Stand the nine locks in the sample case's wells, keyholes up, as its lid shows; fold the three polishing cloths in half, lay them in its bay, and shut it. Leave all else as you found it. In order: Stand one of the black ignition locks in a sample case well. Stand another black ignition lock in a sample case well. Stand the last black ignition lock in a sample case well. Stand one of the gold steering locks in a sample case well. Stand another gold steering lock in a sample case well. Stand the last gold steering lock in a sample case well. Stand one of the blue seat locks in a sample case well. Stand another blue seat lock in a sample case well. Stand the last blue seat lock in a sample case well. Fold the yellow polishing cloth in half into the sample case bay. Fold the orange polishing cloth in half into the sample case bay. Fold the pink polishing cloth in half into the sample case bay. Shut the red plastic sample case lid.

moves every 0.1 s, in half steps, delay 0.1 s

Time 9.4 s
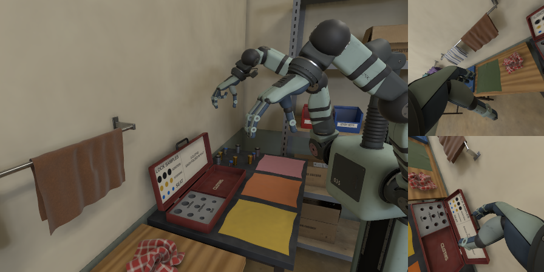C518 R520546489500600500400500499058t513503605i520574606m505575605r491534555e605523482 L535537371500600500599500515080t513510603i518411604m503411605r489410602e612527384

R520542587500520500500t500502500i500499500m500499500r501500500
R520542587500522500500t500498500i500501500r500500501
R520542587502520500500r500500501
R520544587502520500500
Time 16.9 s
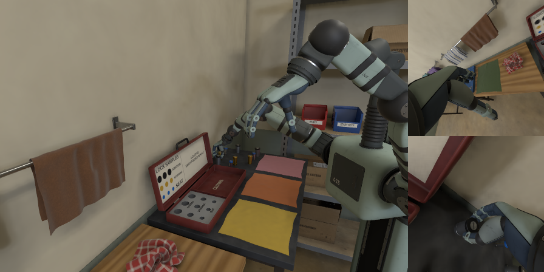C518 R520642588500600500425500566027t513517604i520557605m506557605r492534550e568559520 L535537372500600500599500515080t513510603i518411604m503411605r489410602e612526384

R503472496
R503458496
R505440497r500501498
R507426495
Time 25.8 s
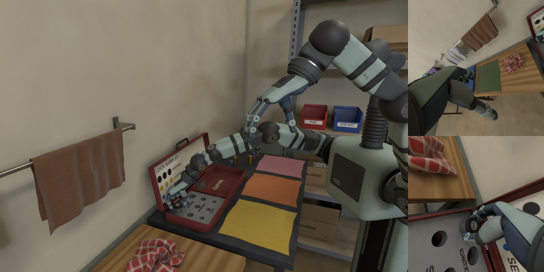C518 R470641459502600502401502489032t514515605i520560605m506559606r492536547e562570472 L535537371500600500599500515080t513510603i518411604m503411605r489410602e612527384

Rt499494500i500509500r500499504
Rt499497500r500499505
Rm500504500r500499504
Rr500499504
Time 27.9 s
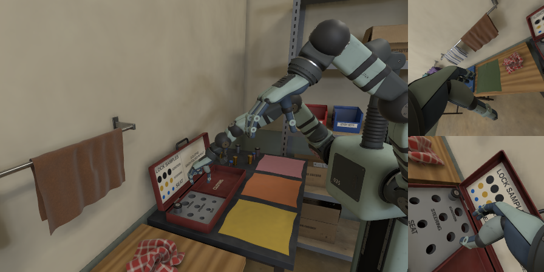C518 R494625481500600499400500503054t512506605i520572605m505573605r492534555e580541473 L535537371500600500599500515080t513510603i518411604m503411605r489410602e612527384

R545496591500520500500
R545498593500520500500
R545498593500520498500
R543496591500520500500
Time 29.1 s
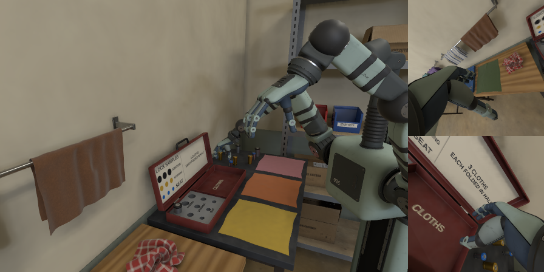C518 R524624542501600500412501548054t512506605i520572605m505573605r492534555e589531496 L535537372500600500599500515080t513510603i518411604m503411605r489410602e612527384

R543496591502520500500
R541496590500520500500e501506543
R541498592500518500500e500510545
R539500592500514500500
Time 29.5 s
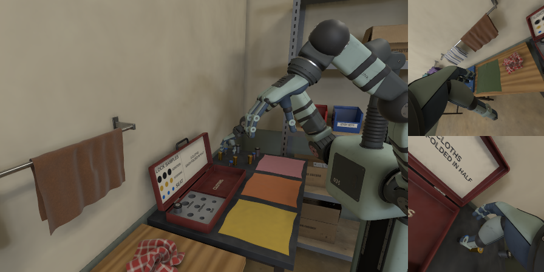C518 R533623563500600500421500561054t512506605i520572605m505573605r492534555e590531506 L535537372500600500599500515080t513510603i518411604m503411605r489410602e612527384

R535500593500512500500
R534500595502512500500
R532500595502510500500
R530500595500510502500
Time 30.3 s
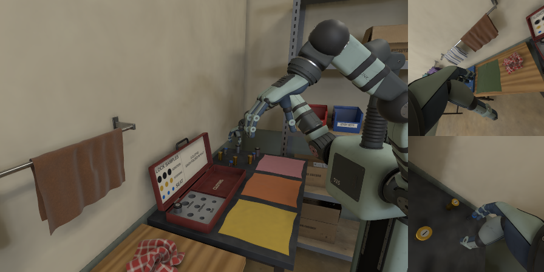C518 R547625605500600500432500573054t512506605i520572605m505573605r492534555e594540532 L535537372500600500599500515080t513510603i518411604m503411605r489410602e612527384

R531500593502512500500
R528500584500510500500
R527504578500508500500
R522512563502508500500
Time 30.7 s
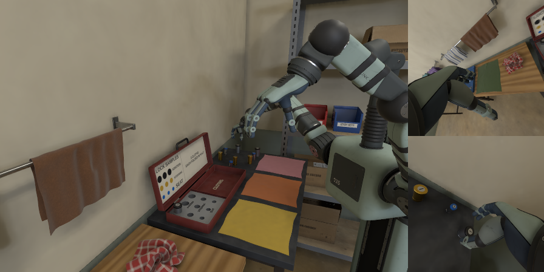C518 R554626625501600499438501578054t512506605i520572605m505573605r492534555e598550545 L535537372500600500599500515080t513510603i518411604m503411605r489410602e612527384

R516522547502506502500
R512528526
R506530511
R504524503
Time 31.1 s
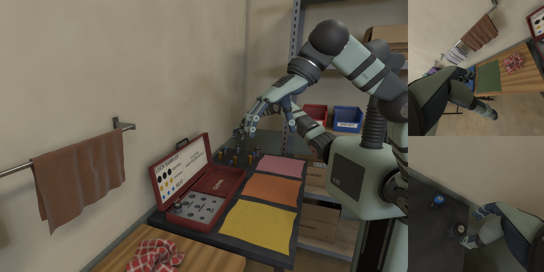C518 R557631634500600500441500580054t512506605i520572605m505573605r492534555e600559553 L535537372500600500599500515080t513510603i518411604m503411605r489410602e612527384

R502516498
R502508498
R502500498
hold
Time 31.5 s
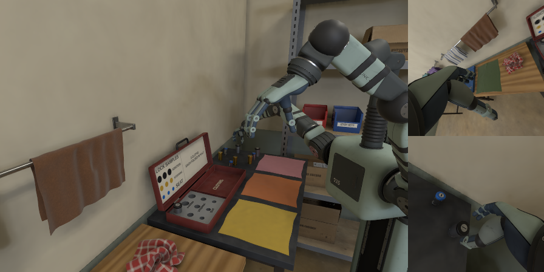C518 R557635635500600500441500580054t512506605i520572605m505573605r492534555e600562554 L535537372500600500599500515080t513510603i518411604m503411605r489410602e612527384

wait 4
R501496496
hold
hold
hold
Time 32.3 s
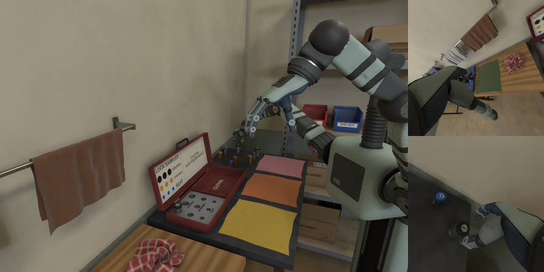C518 R556635634500600500441500580054t512506605i520572605m505573605r492534555e600562554 L535537372500600500599500515080t513510603i518411604m503411605r489410602e612527384

R502502498
R503508496
R503516496
R503522496
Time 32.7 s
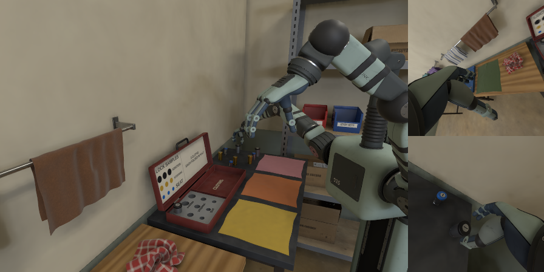C518 R556636634500600500441500580054t512506605i520572605m505573605r492534555e600562554 L535537372500600500599500515080t513510603i518411604m503411605r489410602e612527384

R503524496
R503524496
R502518498
R502510498
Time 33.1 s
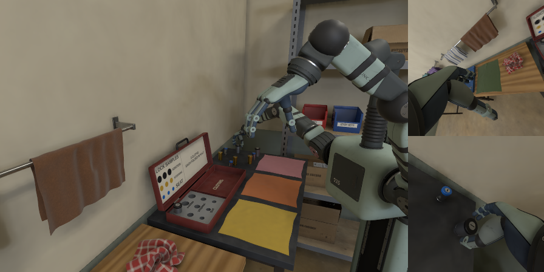C518 R557642634500600500441500580054t512506605i520572605m505573605r492534555e599564555 L535537372500600500599500515080t513510603i518411604m503411605r489410602e612527384

hold
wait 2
Rt500502500i500497500m500497500
Rt500504500i500495500m500495500
Rm500495500
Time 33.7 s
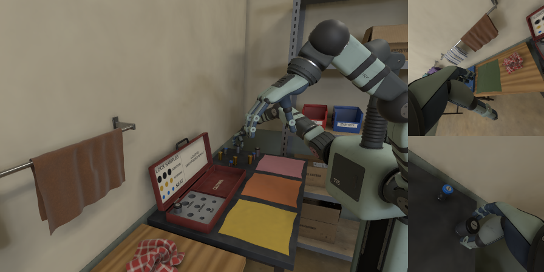C518 R557643634500600500441500580052t512507605i520571605m505572605r492534555e599565555 L535537372500600500599500515080t513510603i518411604m503411605r489410602e612527384

Rt500504500i500495500m500495500
Rt500504500i500495500m500495500
Rt500504500i500495500m500495500
Rt500504500i500495500m500495500
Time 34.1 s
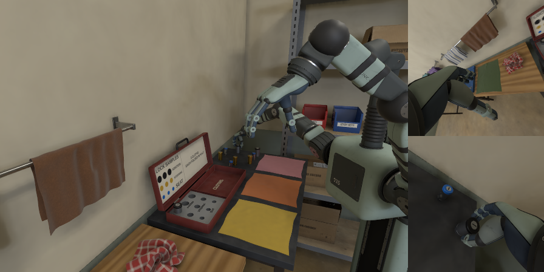C518 R557643634500600500441500580041t512512605i520565605m505565605r492534555e599565555 L535537372500600500599500515080t513510603i518411604m503411605r489410602e612527384

Rt500504500i500495500m500495500
Rt500504500i500495500m500495500
R502498498t500505500i500494500m500495500
Rt500505500i500494500m500495500
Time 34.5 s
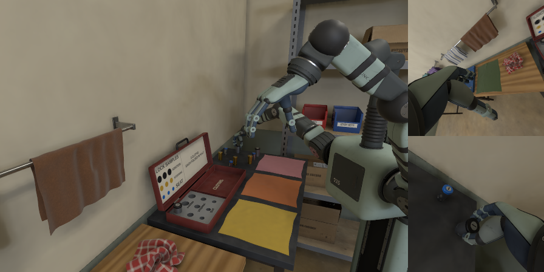C518 R556643634500600500441500580031t513516605i520559606m505560605r492534555e599565555 L535537372500600500599500515080t513510603i518411604m503411605r489410602e612527384

Rt500502500i499499500m500499500
Rt501507499i499497499m500497499r500500499
Rt501513497i499495498m500495498r500500498
Rt501515496i499493498m500493497r500500497
hold
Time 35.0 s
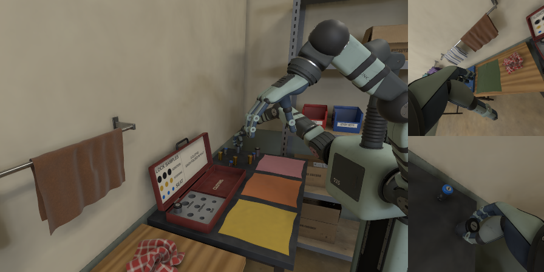C518 R557643634500600500441500580028t513518605i520558605m505558605r492534554e599565555 L535537372500600500599500515080t513510603i518411604m503411605r489410602e612527384

Rt501514497i499491498m500492497r500500498
Rr500500498
Rr500500498
hold
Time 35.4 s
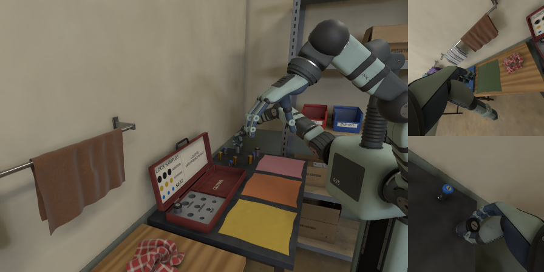C518 R557643634500600500441500580026t513519604i520557605m505558605r492534551e599566555 L535537372500600500599500515080t513510603i518411604m503411605r489410602e612527384

Rr500500498
R502492498
R502484498
R502470498r500501498
R503458496
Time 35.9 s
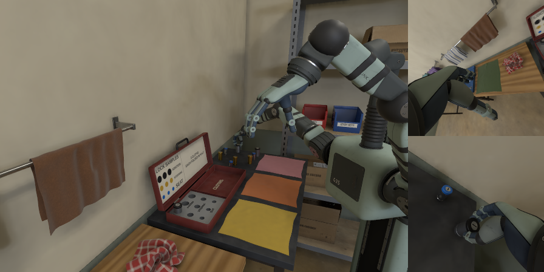C518 R556642634500600500441500580026t513518604i520557605m505557605r492534549e599565555 L535537372500600500599500515080t513510603i518411604m503411605r489410602e612527384

R505442497
R505426497
R497430479500498500500r500501499
R487448447500496500500
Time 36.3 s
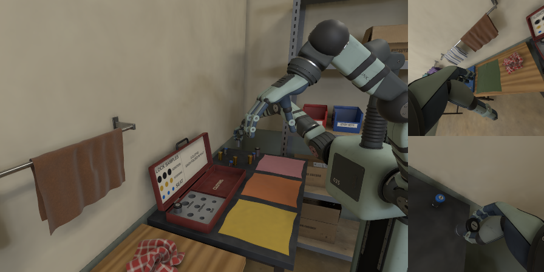C518 R557630634500600500440500580026t513518604i520557605m505557605r492535548e600559552 L535537372500600500599500515080t513510603i518411604m503411605r489410602e612527384

R477466421500494500500
R473480408500492500500
R474490402500492500500
R474494404500492498500
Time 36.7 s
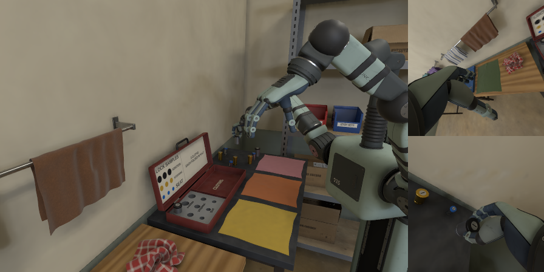C518 R552622619500600500437500578026t513518604i520557605m505557605r492536547e598546541 L534537372500600500599500515080t513510603i518411604m503411605r489410602e612527384

R474494404498492498500
R472494404498492500500
R474492404500492500500
R474492402500492500500
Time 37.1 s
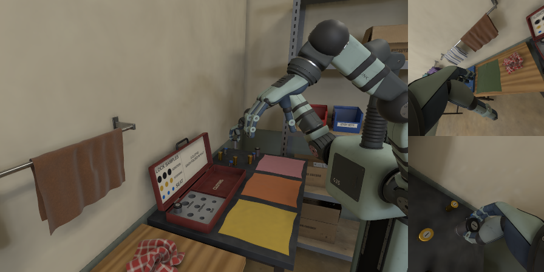C518 R545621598500600500432500574026t513518604i520557605m505557605r492536547e594537527 L535537372500600500599500515080t513510603i518411604m503411605r489410602e612527384

R474492404500492500500
R472494406500492500500
R470494405498490500500
R469494407498488500500
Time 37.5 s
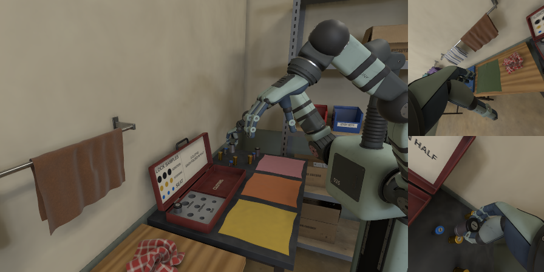C518 R538620577500600501428500569026t513518604i520557605m505557605r492536547e592532513 L535537372500600500599500515080t513510603i518411604m503411605r489410602e612527384

R465496407500484500500
R463496406500480500500
R461496410500478500500
R459498410500478500500
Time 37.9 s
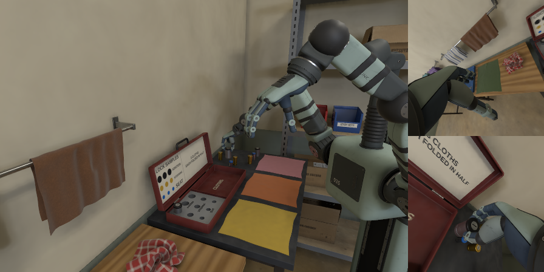C518 R530619556500600501420500560026t513518604i520557605m505557605r492536547e591530501 L535537372500600500599500515080t513510603i518411604m503411605r489410602e612527384

R459498410498478500500
R461498410498478500500
R461496410500478500500e487508455
R459496410500478502500
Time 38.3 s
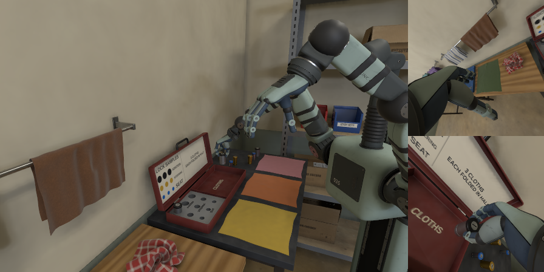C518 R521620536501600500411501546026t513518604i520557605m505557605r492536547e590530492 L535537372500600500599500515080t513510603i518411604m503411605r489410602e612527384

R459498410500478502500
R458498412500478500500
R458498412498480500500
R461498410498478500500
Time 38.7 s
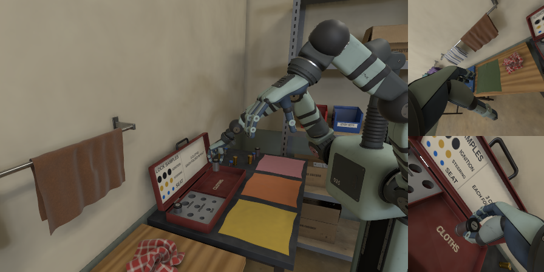C518 R511619517500600500405500530026t513518604i520557605m505557605r492536547e588532483 L535537371500600500599500515080t513510603i518411604m503411605r489410602e612527384

R460498412500478502500
R458498412500478502500
R458498416500478500500
R455498419500476500500
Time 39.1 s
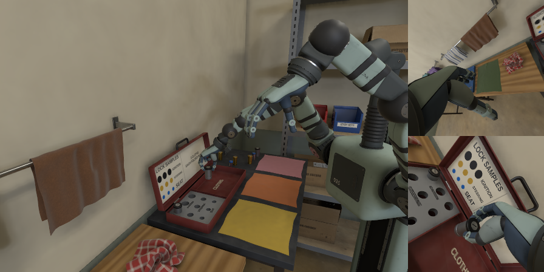C518 R501619497500600500401500514026t513518604i520557605m505557605r492536547e585535477 L535537371500600500599500515080t513510603i518411604m503411605r489410602e612527384

R451500429500480502500
R446500436498486502500
R442502447498492502500
R440504459500492502500
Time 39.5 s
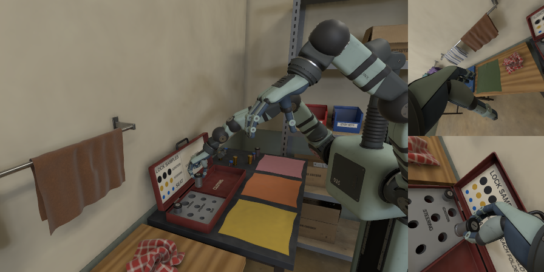C518 R489620480500600500400500499026t513519604i520557605m505557605r492536547e579541475 L535537371500600500599500515080t513510603i518411604m503411605r489410602e612527384

R448512471500494502500
R465528480498496502500
R482538489
R494538497
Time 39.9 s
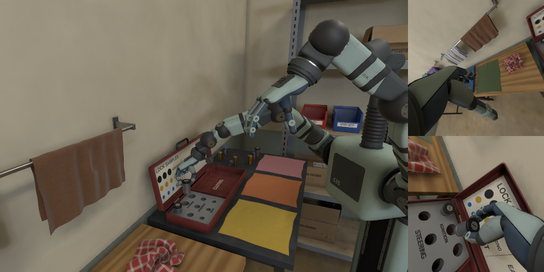C518 R478624473500600499400500495026t513519604i520557605m505557605r492536547e570551476 L534537371500600500599500515080t513510603i518411604m503411605r489410602e612526384

R502534500
R502528500
R502520500t500515497m500493498r500501500
R502514500
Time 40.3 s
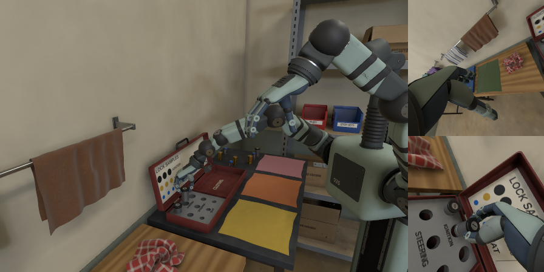C518 R477632473499600499400499495026t513519604i520557605m505557605r492536547e568555476 L535537371500600500599500515080t513510603i518411604m503411605r489410602e612526384

R504508501
hold
hold
hold
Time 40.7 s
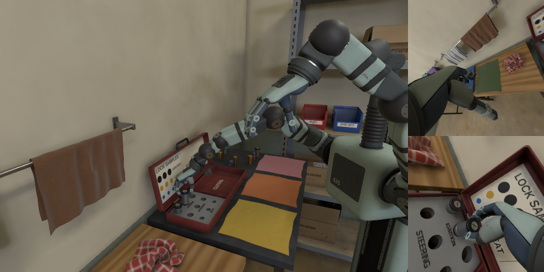C518 R477634473499600499400499495026t512519604i520557605m506558605r492537547e567556475 L535537371500600500599500515080t513510603i518411604m503411605r489410602e612526384

hold
hold
hold
R502498502
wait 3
R502498498504500503500t502514497
R503498496507500505500
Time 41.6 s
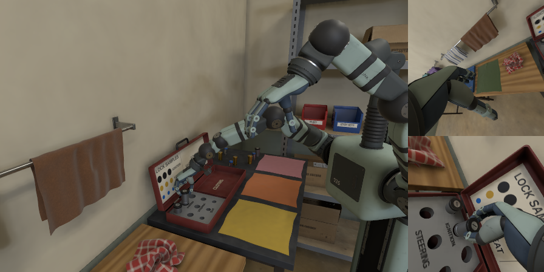C518 R477634473499600499400499495026t512519604i520557605m506558605r492537547e567556476 L535537371500600500599500515080t513510603i518411604m503411605r489410602e612526384

R505500497
R504502501
R502502502
R502502500
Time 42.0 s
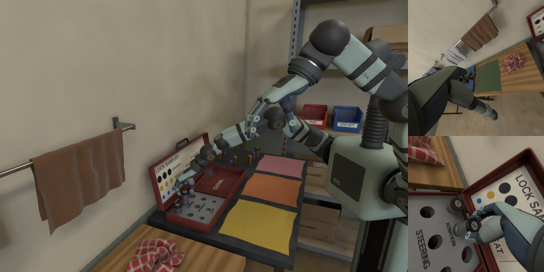C518 R477635473497600502400497495026t513519604i520557605m506558605r492537547e568556473 L535537371500600500599500515080t513510603i518411604m503411605r489410602e612526384

R502504500
R502506500
R502506500
R504506501
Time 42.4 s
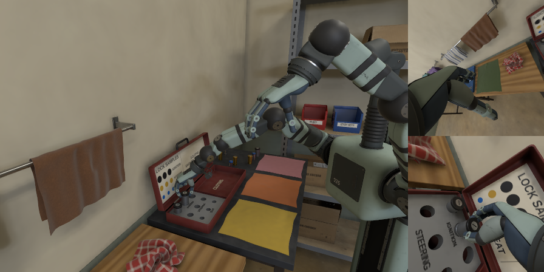C518 R476636473497600502400497495026t513519604i520557605m506558605r492537547e567557473 L535537371500600500599500515080t513510603i518411604m503411605r489410602e612526384

hold
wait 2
R502500498
R502502498
R502506500
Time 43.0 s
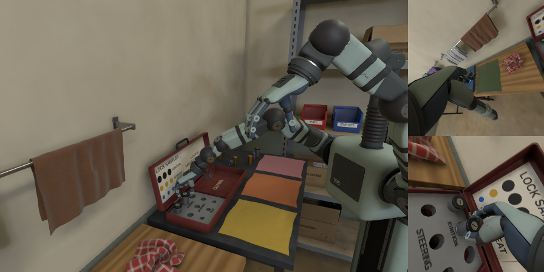C518 R477637473497600502400497495026t513519604i520557605m506558605r492537547e567557473 L535537371500600500599500515080t513510603i518411604m503411605r489410602e612526384

R502510500
R502512500
R502510500
R502506500
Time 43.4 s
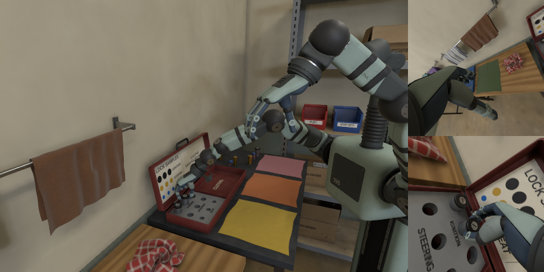C518 R477640473497600502400497495026t513519604i520557605m506558605r492537547e566559473 L535537371500600500599500515080t513510603i518411604m503411605r489410602e612526384

R504504501
hold
hold
hold
